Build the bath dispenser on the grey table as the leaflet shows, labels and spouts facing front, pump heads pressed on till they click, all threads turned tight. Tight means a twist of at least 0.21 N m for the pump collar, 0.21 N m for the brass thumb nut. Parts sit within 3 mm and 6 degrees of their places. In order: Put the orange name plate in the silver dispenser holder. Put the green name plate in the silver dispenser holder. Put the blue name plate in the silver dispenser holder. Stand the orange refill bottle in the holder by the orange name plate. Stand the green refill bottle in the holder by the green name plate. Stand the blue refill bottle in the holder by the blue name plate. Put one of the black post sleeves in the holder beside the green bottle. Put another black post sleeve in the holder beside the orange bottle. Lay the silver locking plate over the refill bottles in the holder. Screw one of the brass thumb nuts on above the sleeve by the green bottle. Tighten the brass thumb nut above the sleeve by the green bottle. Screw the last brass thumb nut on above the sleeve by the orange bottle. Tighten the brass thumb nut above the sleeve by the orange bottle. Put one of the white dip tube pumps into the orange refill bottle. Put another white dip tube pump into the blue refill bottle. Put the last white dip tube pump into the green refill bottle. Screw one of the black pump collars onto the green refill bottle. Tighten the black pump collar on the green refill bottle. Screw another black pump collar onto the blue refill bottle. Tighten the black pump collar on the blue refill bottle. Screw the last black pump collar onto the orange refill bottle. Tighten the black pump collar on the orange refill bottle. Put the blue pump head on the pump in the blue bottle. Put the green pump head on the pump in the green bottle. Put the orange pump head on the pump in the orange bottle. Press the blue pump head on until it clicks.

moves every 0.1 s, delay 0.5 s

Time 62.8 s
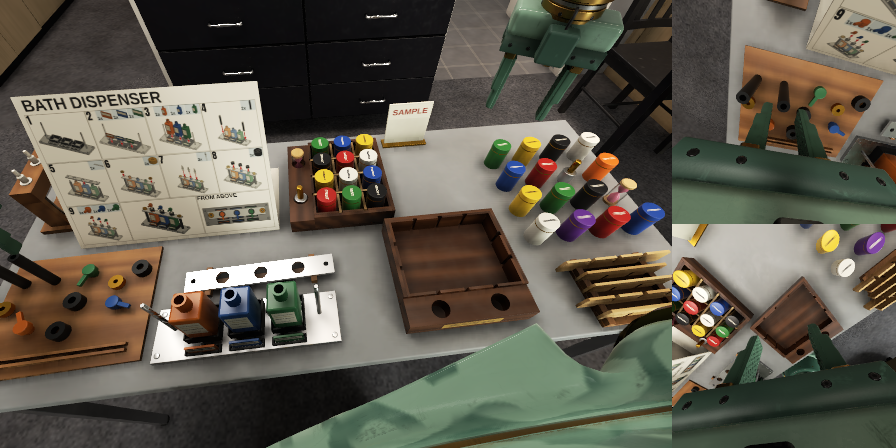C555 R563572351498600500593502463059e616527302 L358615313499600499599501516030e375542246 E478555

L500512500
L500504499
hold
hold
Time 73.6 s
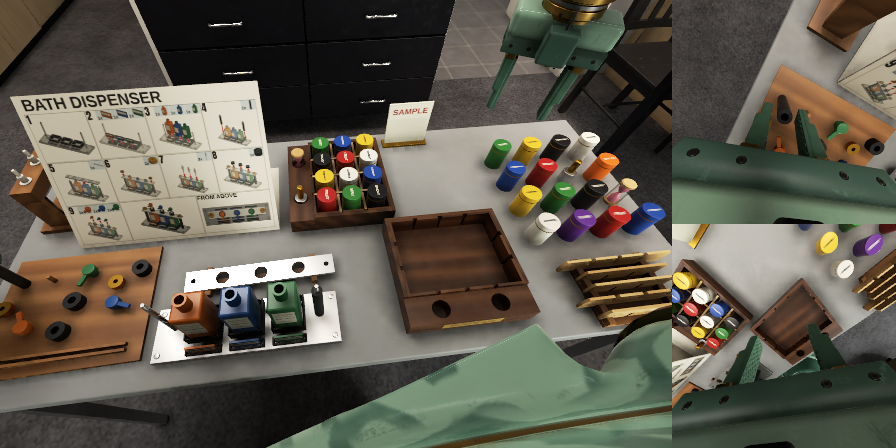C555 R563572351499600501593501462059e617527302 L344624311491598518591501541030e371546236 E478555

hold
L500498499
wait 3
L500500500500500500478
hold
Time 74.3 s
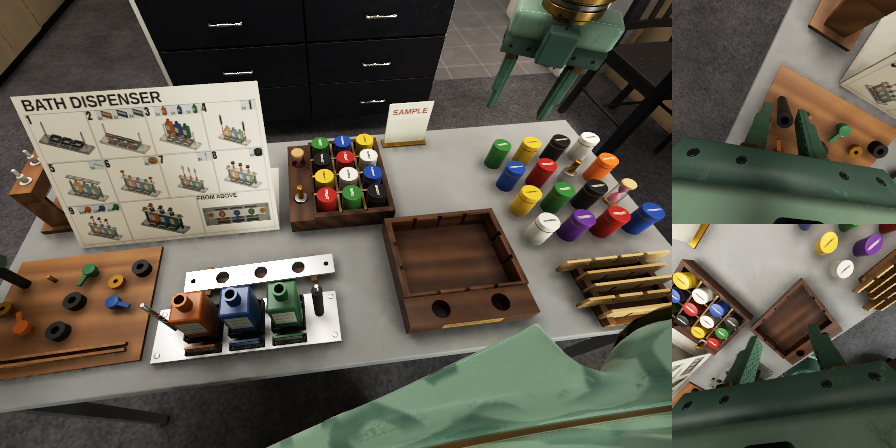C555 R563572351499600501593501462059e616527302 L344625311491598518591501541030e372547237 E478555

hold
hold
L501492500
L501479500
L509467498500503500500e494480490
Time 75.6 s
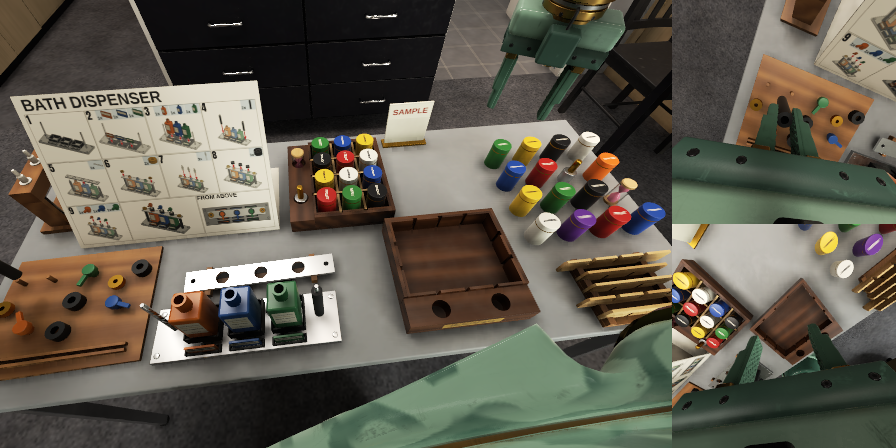C555 R563572351499600501593501462059e616527302 L356608308493598519597502526016e368538229 E478555

L565482482499525499500
L565484482499525499500
L564487482500525499500
L557492483500522499500
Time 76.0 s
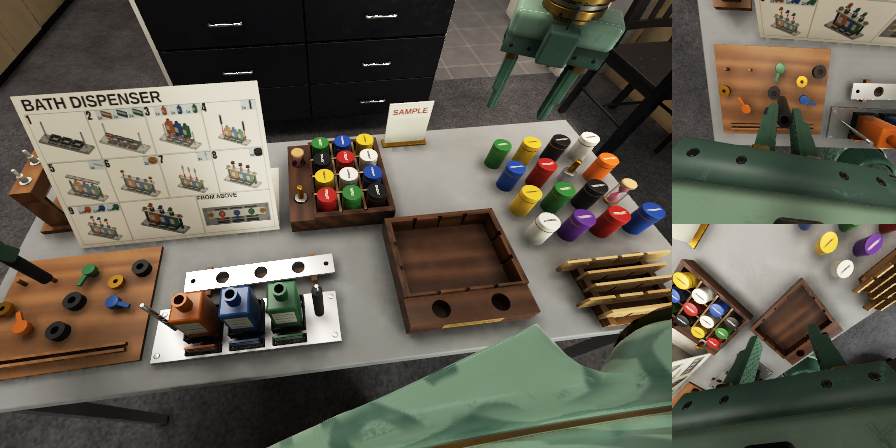C555 R563572351499600501593501462059e617527302 L382598302499598520600502492016e367534221 E478555

L545498487500517499500
L529501491499511499500
L513501496
L503500499500502500500
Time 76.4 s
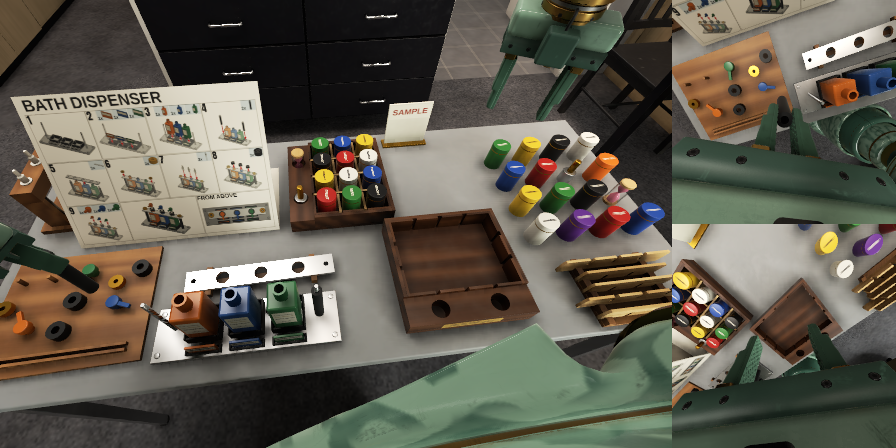C555 R563572351499600501593501462059e616527302 L409591295507598519591502458016e367530223 E478555

hold
hold
L500507499
L499513499
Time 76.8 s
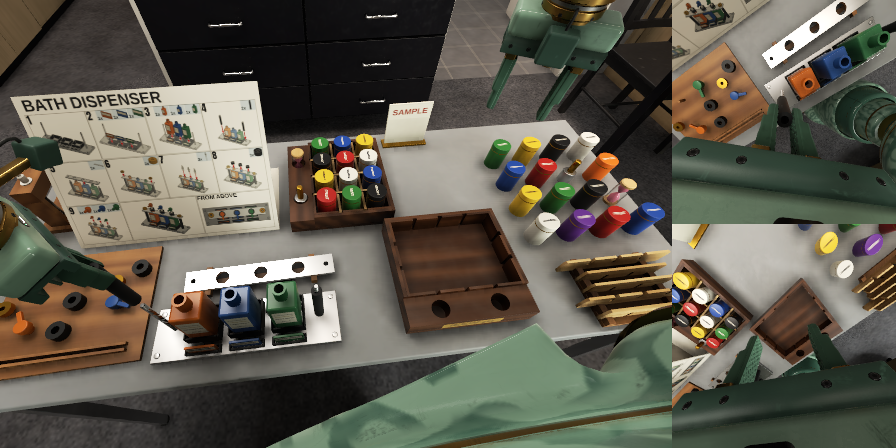C555 R563572351499600501593501462059e616527302 L425590291511598516580501440016e369529230 E478555

L499514499
L500510499
L500506499
hold
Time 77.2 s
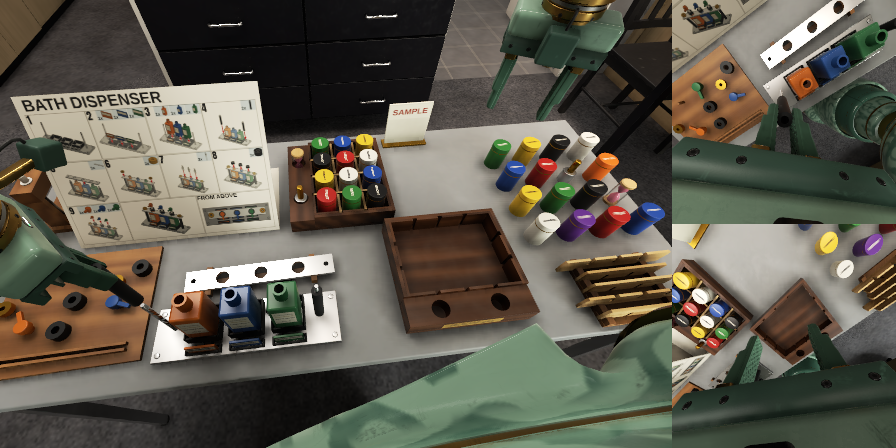C555 R563572351499600501593501462059e616527302 L425591291511598517579501439016e369529231 E478555

hold
hold
L500510500
L500523500
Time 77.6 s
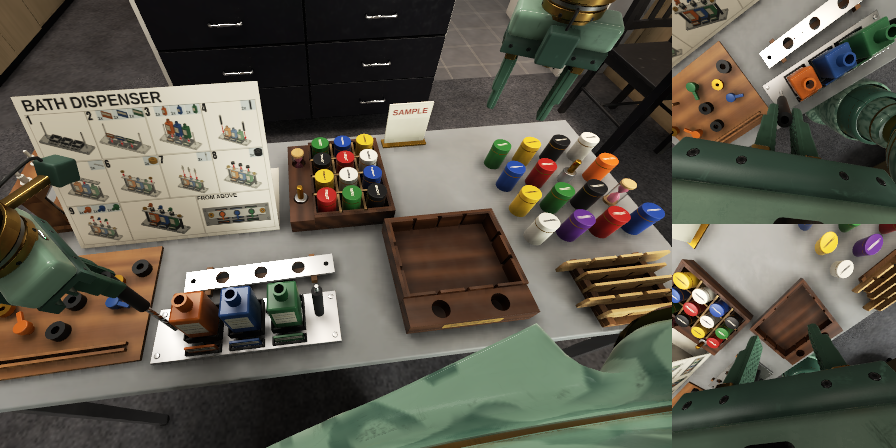C555 R563572351499600501593501462059e617527302 L425596291511598516579501439016e369532231 E478555

L500532499500500499500
L500535499
L500537499
L500536500
L500530500e502513504
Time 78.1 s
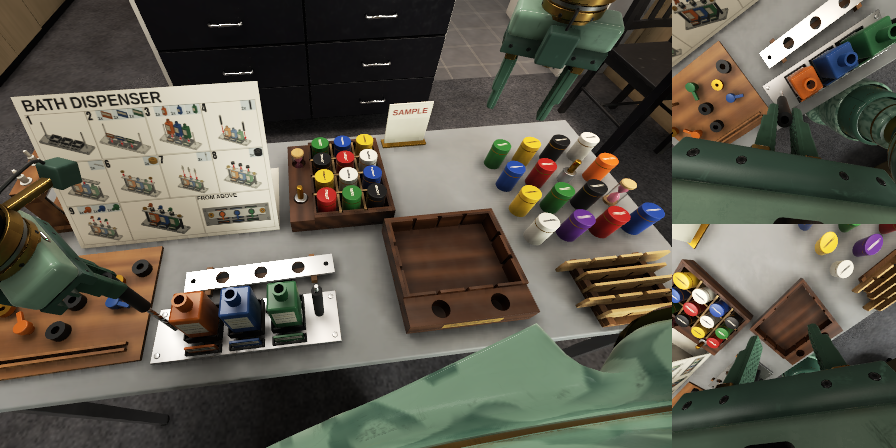C555 R563572351499600501593501462059e616527302 L425598291511598516580501439016e369533231 E478555

L500523499
L500516499
L500510499
L500504500
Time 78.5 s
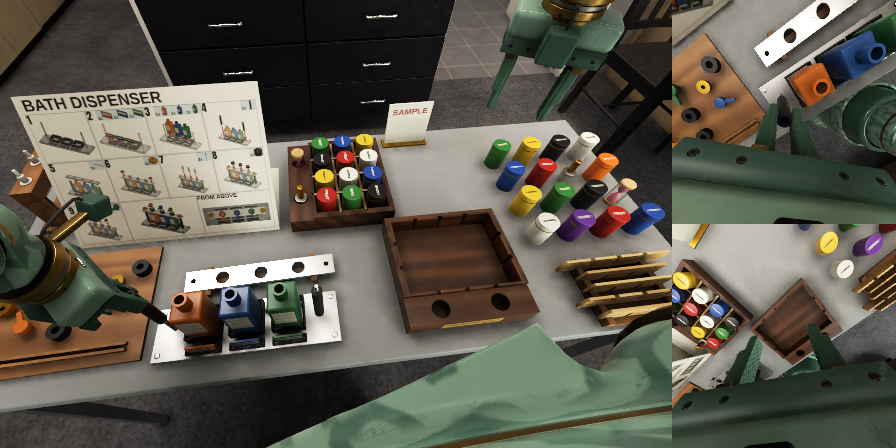C555 R563572351499600501593501462059e616527302 L424613291512598516579500439016e369541232 E478555

L500501500
hold
hold
L500499499500499500514
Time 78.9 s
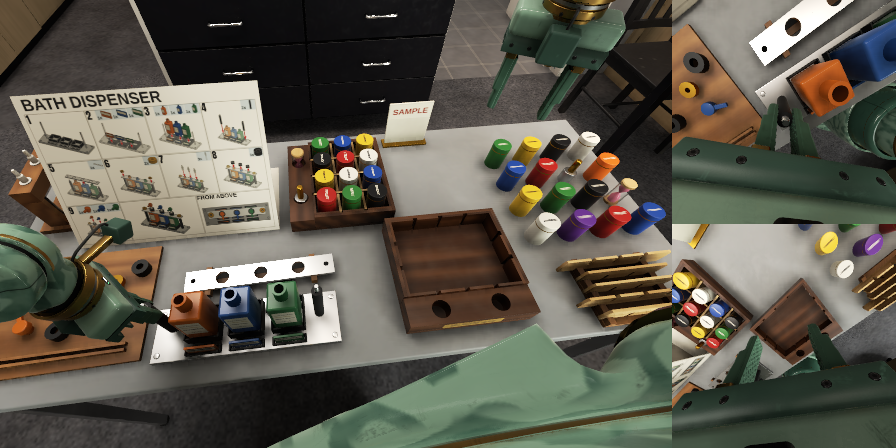C555 R563572351499600501593501462059e616527302 L424623291511598516579501439016e370546233 E478555

hold
hold
hold
L501498500
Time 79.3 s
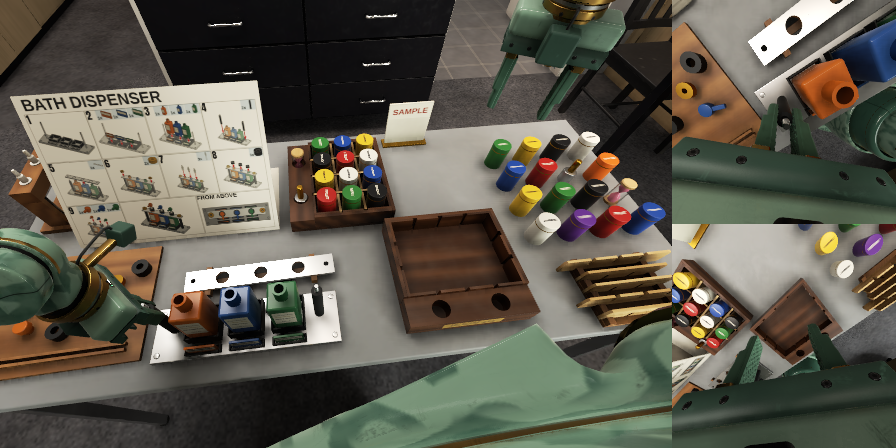C555 R563572351499600501593501462059e616527302 L424624291511598516579501439016e370546234 E478555

L501487500
L502475501500501500500
L507465505499505501500
L516462512498510502500
L530472522496518504500
L541486531495525505500
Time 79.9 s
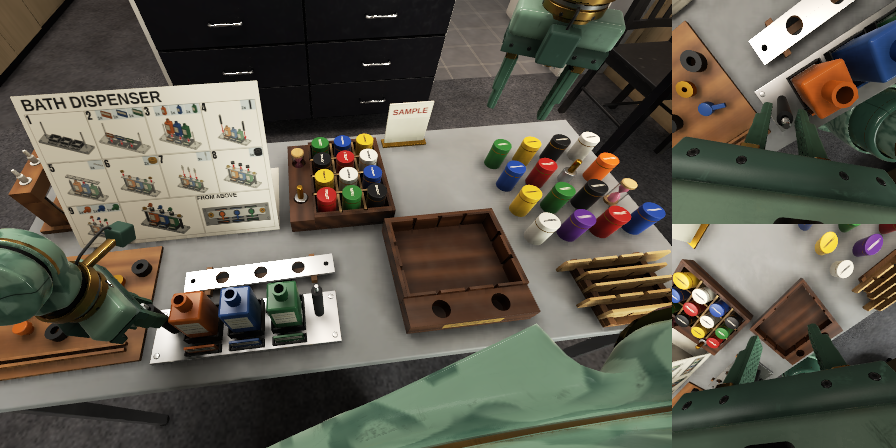C555 R563572351499600501593501462059e616527302 L424624291511598516580501440030e370546234 E478555

L546501535495528506500
L546512535496528507500
L542524531497526507500
L537534528498523506500
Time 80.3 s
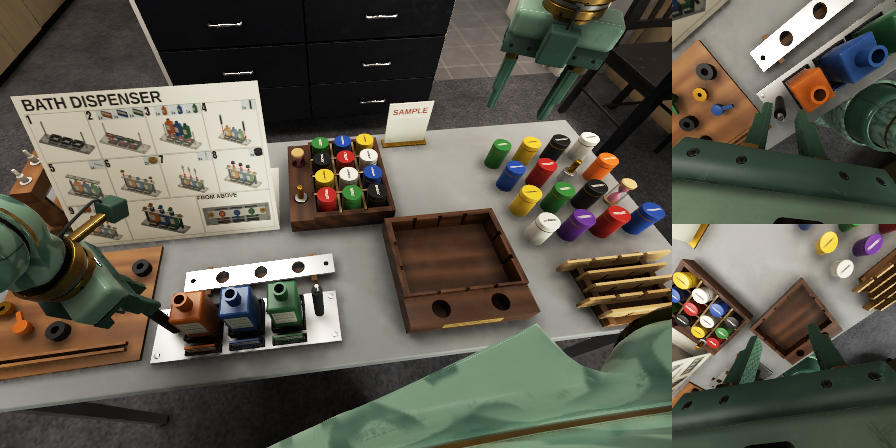C555 R563572351499600501593501462059e617527302 L428611293511598515575501434030e371539237 E478555

L528545522499518504500
L520550516500513503500
L510546509501507502500
L504535504502503501500
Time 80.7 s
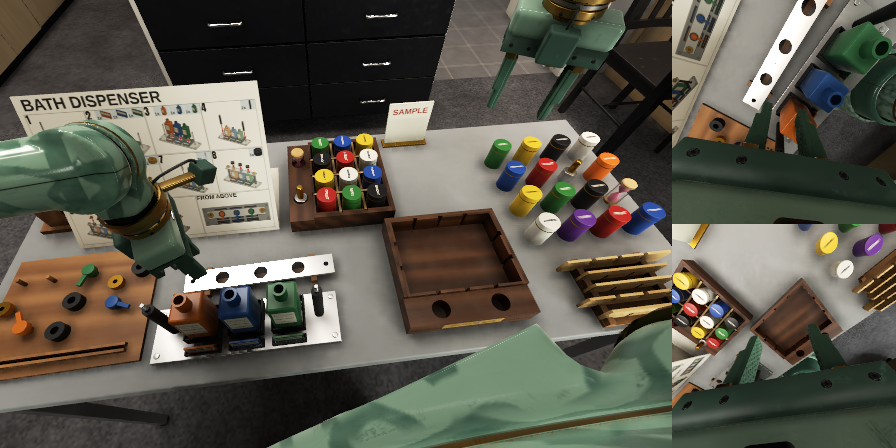C555 R563572351499600501593501462059e616527301 L445610307506600503545500411030e387538262 E478555

L500520501
hold
hold
L500500499
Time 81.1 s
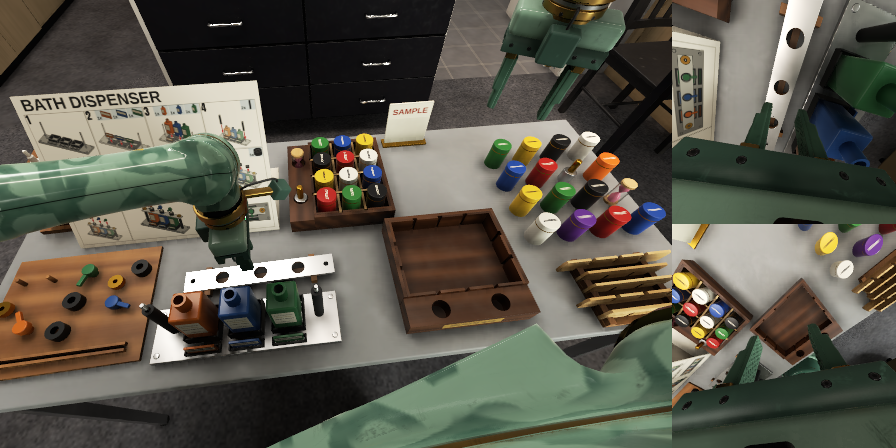C555 R563572351499600501593501462059e616527301 L458627317499600498519498402030e405550274 E478555

hold
hold
hold
hold
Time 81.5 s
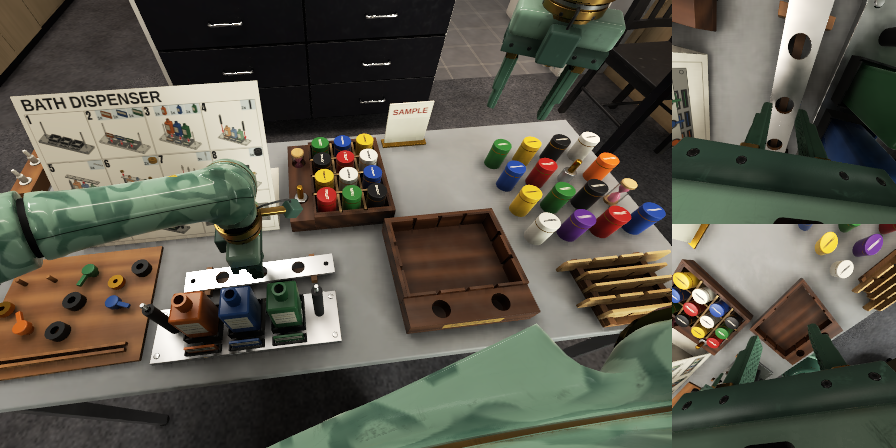C555 R563572351499600501593501462059e616527302 L459637319498600499516500401030e409557275 E478555

hold
L500500499500500500524
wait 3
L500504500
L500511500
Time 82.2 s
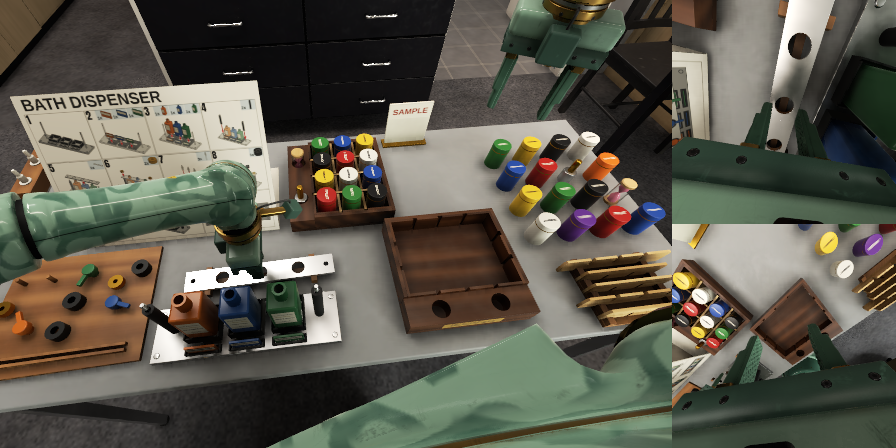C555 R563572351499600501593501462059e616527302 L459637319498600500517500401030e408557274 E478555

L500515499
L499515499
L500511499
hold
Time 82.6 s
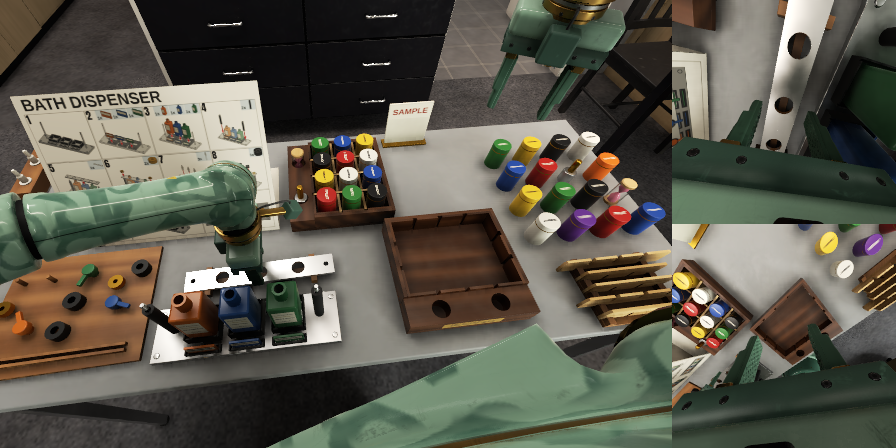C555 R563572351499600501593501462059e616527302 L459637318498600500517500401054e408557274 E478555

hold
hold
L500500500500500500476
hold
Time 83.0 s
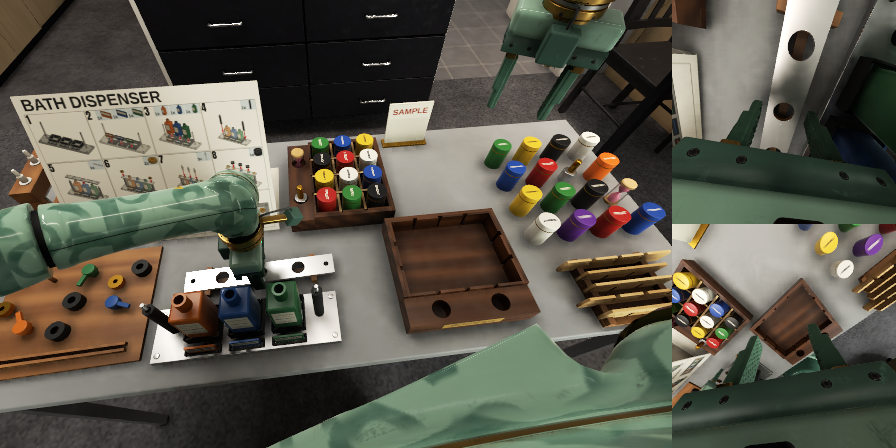C555 R563572351499600501593501462059e616527302 L459642318498600499517500401054e410561274 E478555

hold
L500499499
L500492499
L500478499
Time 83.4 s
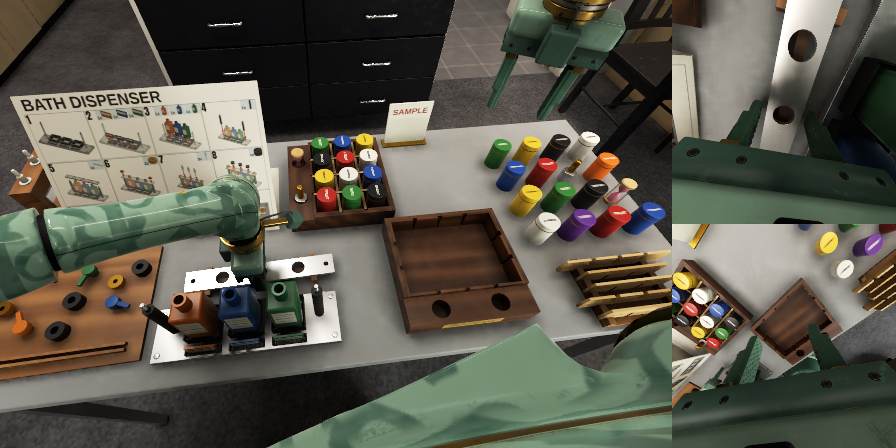C555 R563572351499600501593501462059e616527302 L459644318498600500517500401054e410561274 E478555

L500461498
L500446494e487462502
L499438488e485455500
L498437480499501500500
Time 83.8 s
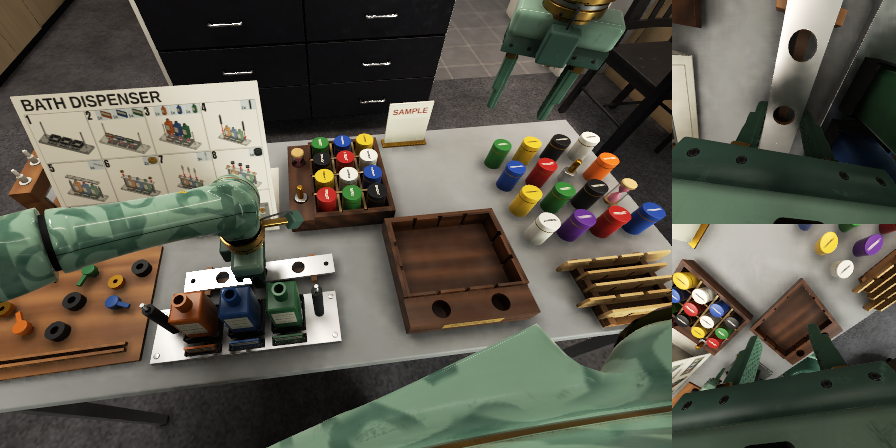C555 R563572351499600501593501462059e616527302 L459644318498600500517500401041e410561274 E478555

L496446469499502500500
L495459456
L495479455499502501500
L496501464
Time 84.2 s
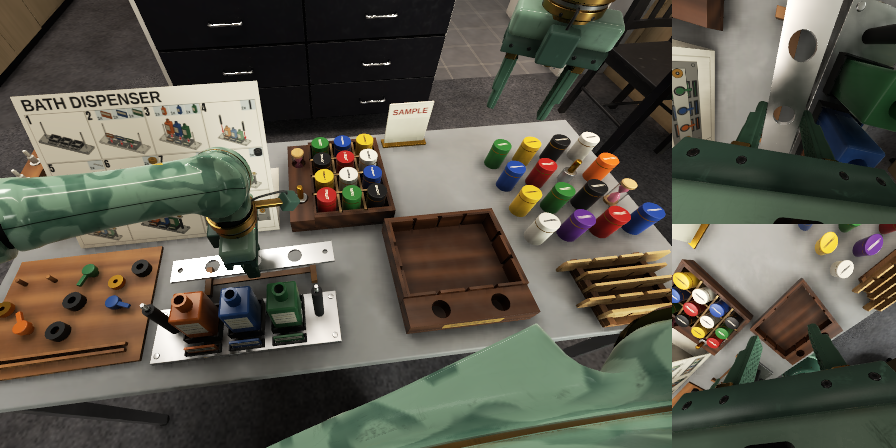C555 R563572351499600501593501462059e616527302 L459626317498600501517501401042e406552274 E478555

L497512479
L499508491
hold
hold
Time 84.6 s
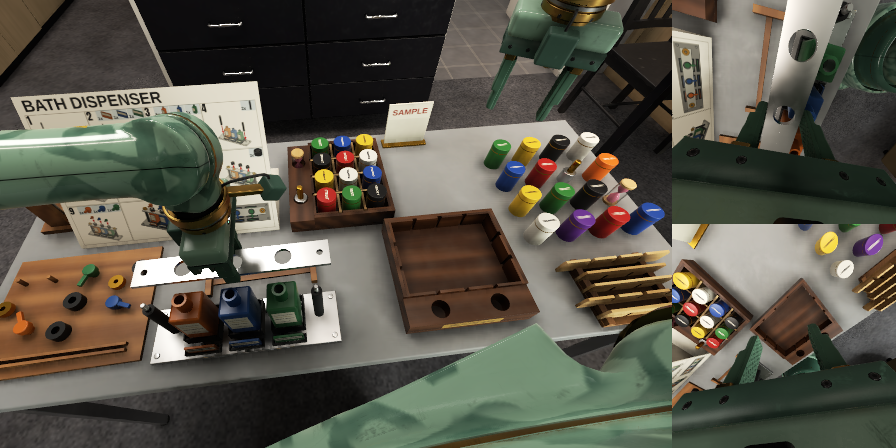C555 R563573351499600501593501462059e616527302 L458607303499600501515501401042e397536271 E478555

hold
L499506500
L499512500
L499512500
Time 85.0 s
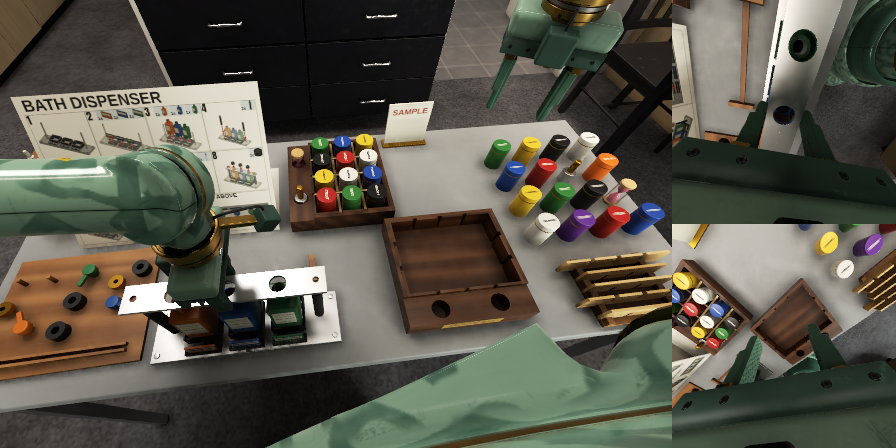C555 R563573351499600501593501462059e617527302 L457610295498600500514500401042e394536268 E478555

L500509500
L500508500
L500508499
L500508499
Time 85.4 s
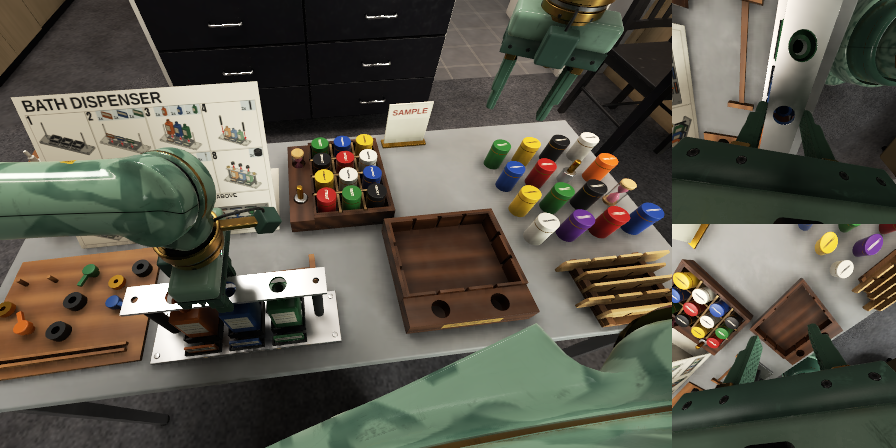C555 R563573351499600501593501462059e616527302 L457611295498600500514500401042e394536268 E478555

L500507500
L500506500
L500505499
L500503499
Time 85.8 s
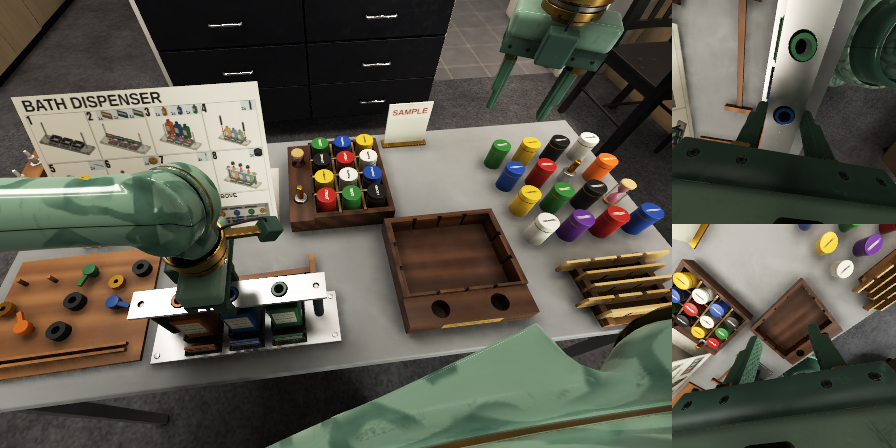C555 R563573351499600501593501462059e616527302 L456616296498600500514500401042e394540268 E478555

hold
hold
L500499500500500500500
hold
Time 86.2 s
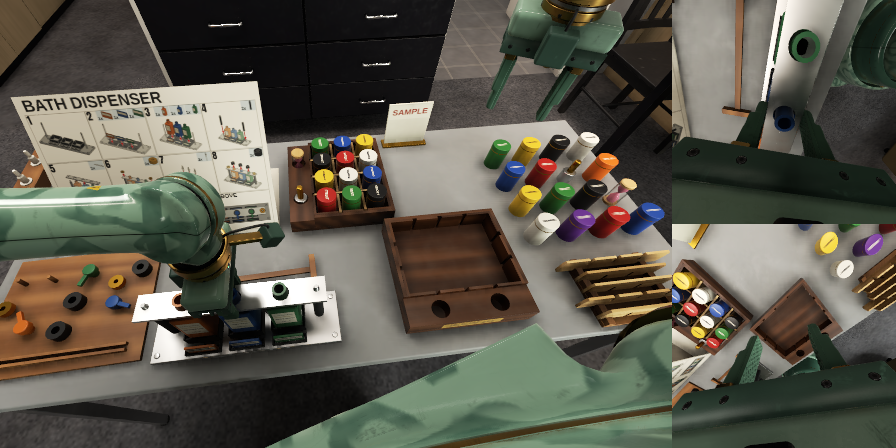C555 R563573351499600501593501462059e616527302 L456619295498600500514500401042e395542268 E478555

hold
hold
L500500499500500500513
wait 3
L500499500
L498490500500498500500
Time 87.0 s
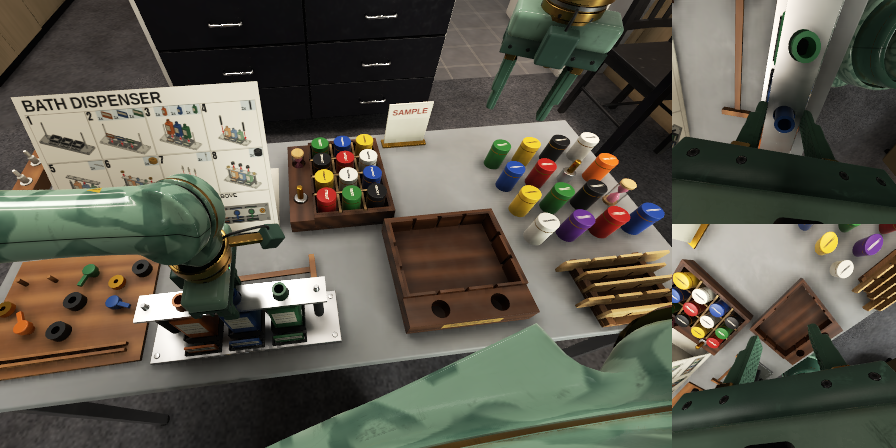C555 R563573351499600501593501462059e616527302 L456619296498600500514500401042e395543268 E478555

L495478501500495500500
L481473505500483500500
L464475509500467500500
L451484513500456500500
L447494514500452500500
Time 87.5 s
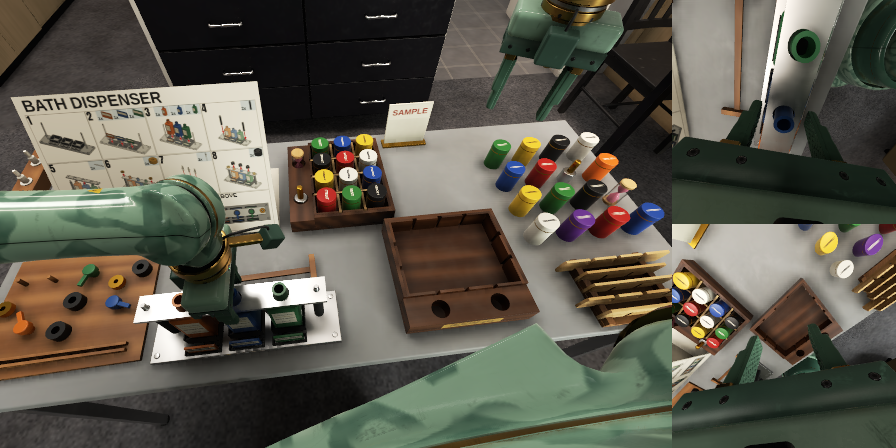C555 R563573351499600501593501462059e616527302 L456619295498600500514500401055e395543268 E478555

L446503514500451500500
L446508515500450501500
L446513514500450501500
L446517514501451501500
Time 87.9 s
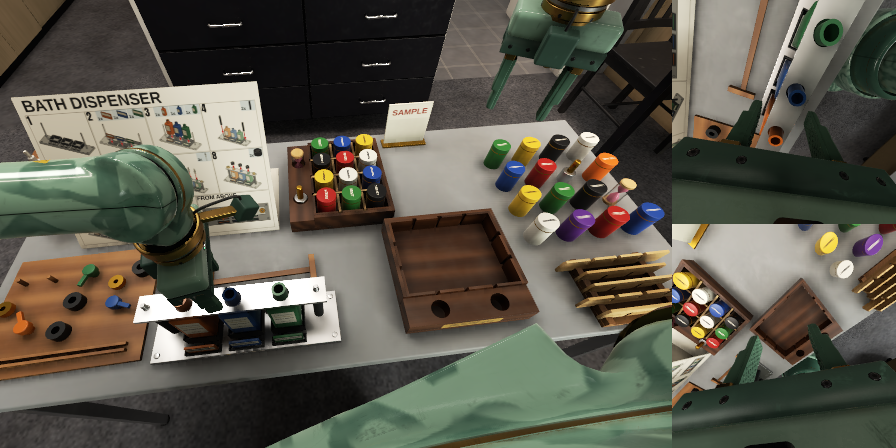C555 R563573351499600501593501462059e616527302 L448610297498600500538501408055e389534264 E478555

L446522514501452501500
L447527514501452500500
L451534513501456500500
L457540511500462500500
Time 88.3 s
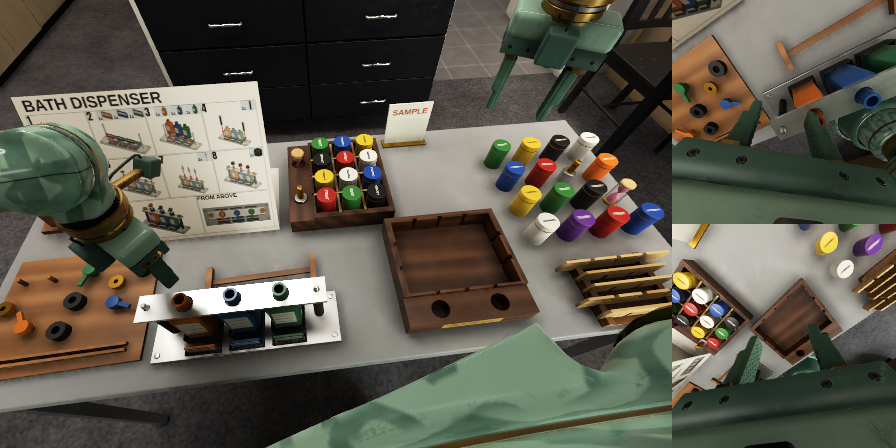C555 R563573351499600501593501462059e616527302 L426610303499600499590501456055e380532253 E478555

L470539508500473500500
L484534505501485501500
L495521502
L500508501
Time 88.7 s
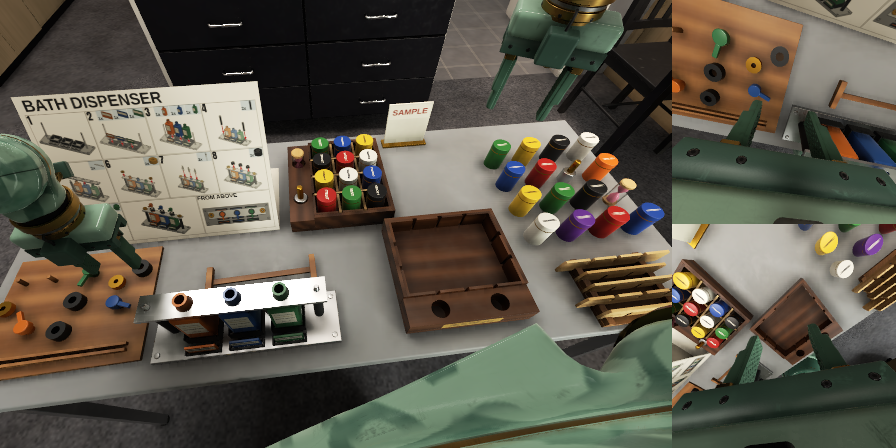C555 R563573351499600501593501462059e616527302 L403619309499600499597501525055e377536249 E478555

L501501500501501500500
L501500500
L501500500500500500483
L501499500
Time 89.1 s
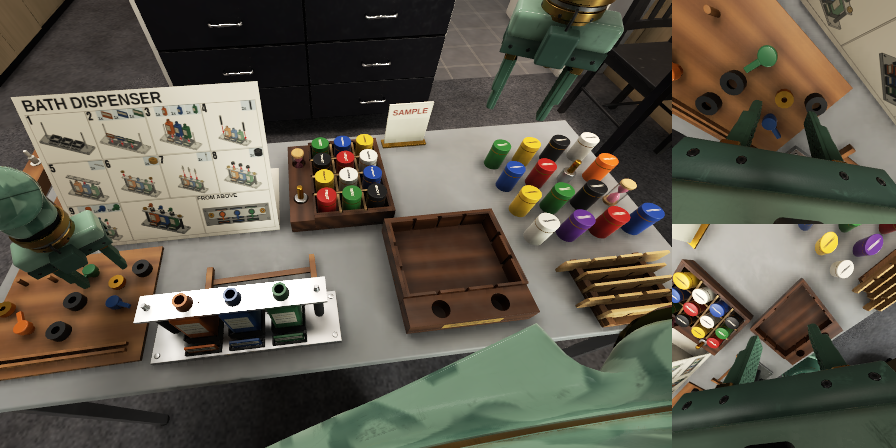C555 R563573351499600501593501462059e617527302 L389635312499600498578502563055e379545250 E478555

hold
hold
hold
hold
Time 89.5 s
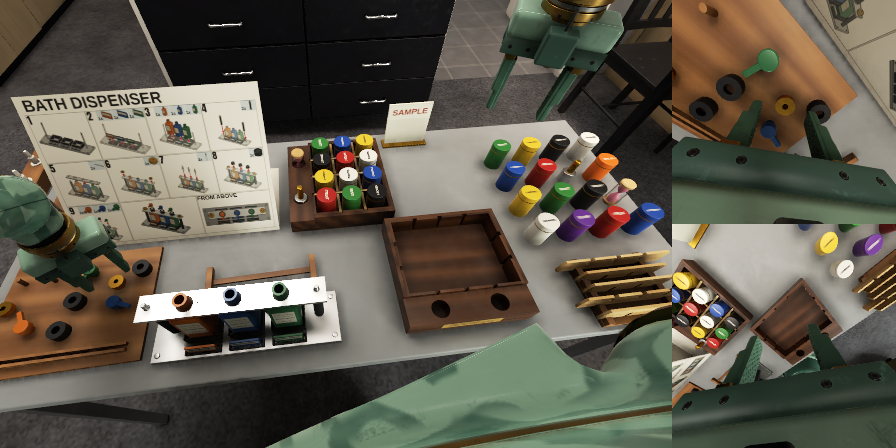C555 R563573351499600501593501462059e616527302 L389637312499600499578501563055e379546250 E478555

L500500500
L500507500
L501515499501500500500
L501518499
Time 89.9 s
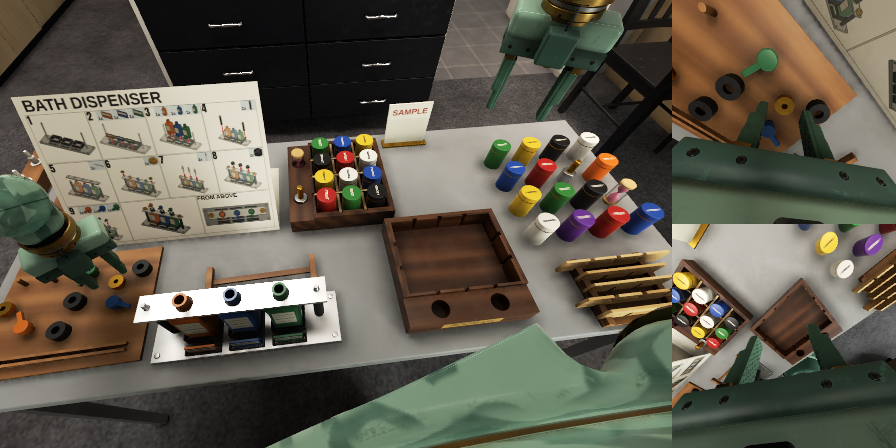C555 R563573351499600501593501462059e616527302 L389637312499600499577502563038e379546251 E478555

L500516500
L500510500
L500504499
hold
hold
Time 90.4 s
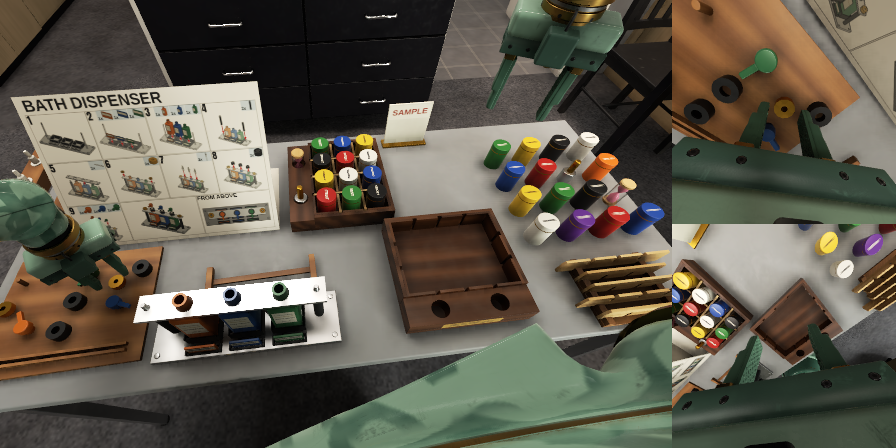C555 R563573351499600501593501462059e616527302 L389640312499600499578501563038e379548251 E478555

L500499500500500500478
hold
hold
hold
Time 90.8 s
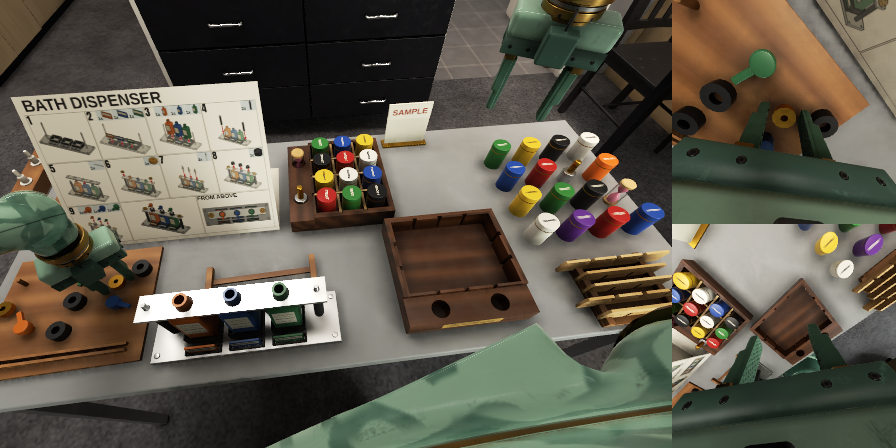C555 R563573351499600501593501462059e616527302 L389645312499600500577501563038e381551252 E478555

hold
L503490499500501500500e498491500
L507478499500502500500e496483499
L520467497500505500500
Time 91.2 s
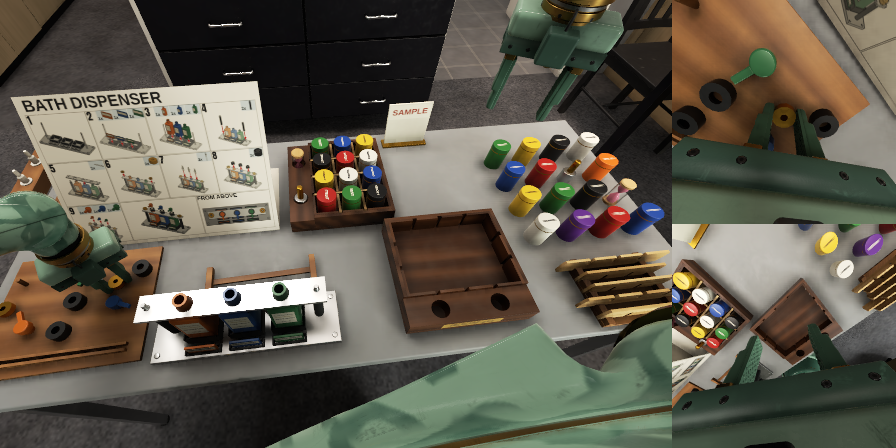C555 R563573351499600501593501462059e616527302 L389645312499600500577501563026e381551252 E478555

L535463494499508500500
L546463493499510500500
L552466493499512500500
L555471492499513499500
L556474492499513499500
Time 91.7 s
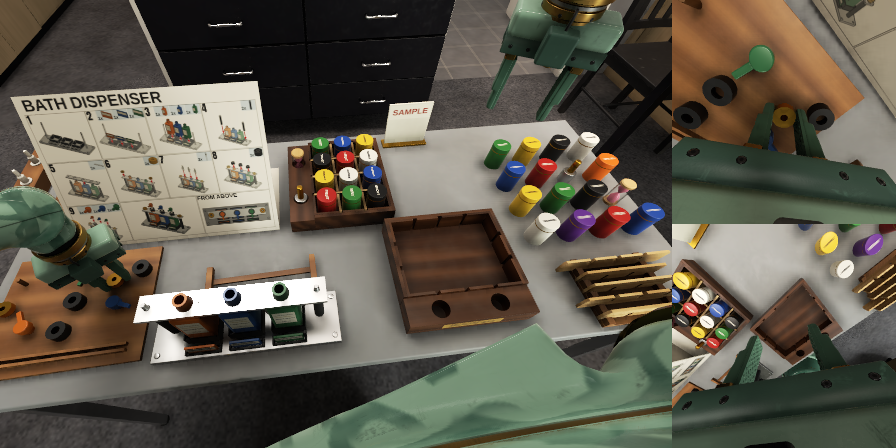C555 R563572351499600501593501462059e617527302 L391640312498600500578501562026e380548251 E478555

L557476491500513500500
L558477491500513500500
L558479491500514500500
L559481491499514500500
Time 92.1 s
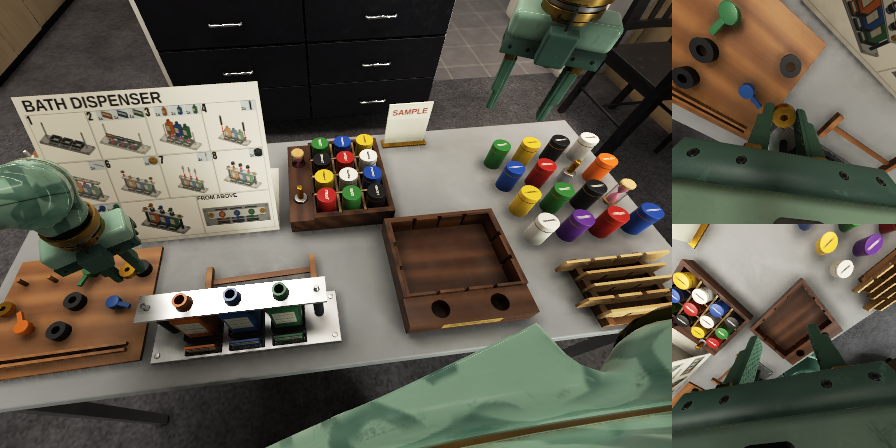C555 R563573351499600501593501462059e616527302 L408626310498600500586502551026e380538253 E478555

L559483491499514499500
L559485491500514499500
L559487492500514499500
L560489491500514500500
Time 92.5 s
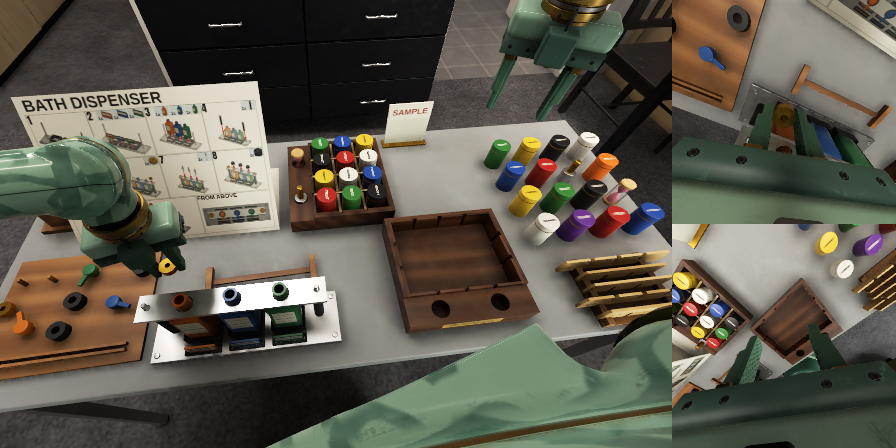C555 R563573351499600501593501462059e616527302 L432616307498600501594502534026e386531260 E478555

L560495491500514500500
L557501491500513499500
L544509493500510499500
L528515496500507499500
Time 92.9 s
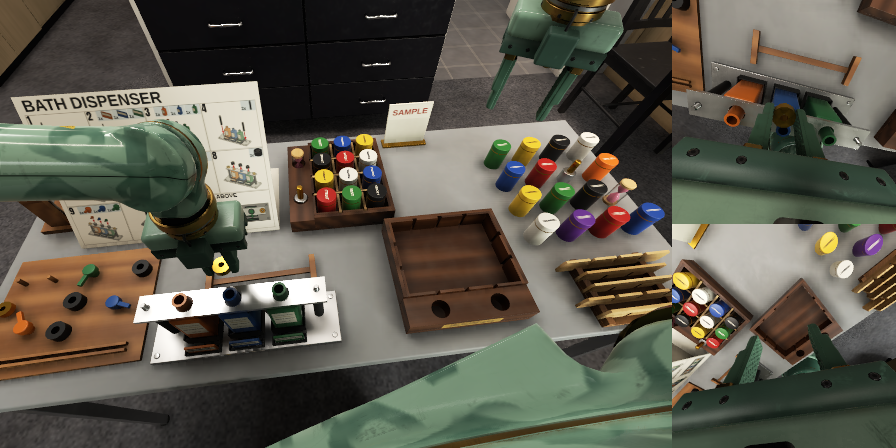C555 R563573351499600501593501462059e616527302 L456609304498600501599502514026e399527271 E478555

L512513498
L503506499
L500500499501500500500
hold
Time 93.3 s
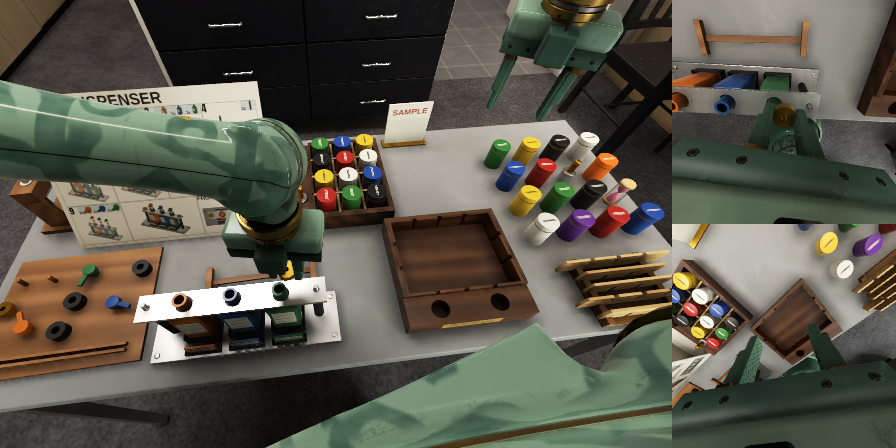C555 R563573351499600501593501462059e616527302 L481606301498600500600502494026e418526281 E478555

hold
L500505500
L499509500
L500509499
